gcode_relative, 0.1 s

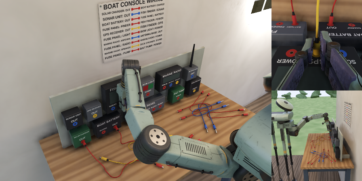R 768 153 188, 22 0 -98, 0 100 0, 11. Base. Camera 52 596 853, 67 -48 -56, -58 -82 1

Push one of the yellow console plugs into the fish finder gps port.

G91 G1 X0.2 Y0.3 Z-0.1 A-0.1 B0.2 C0.0 S0.0
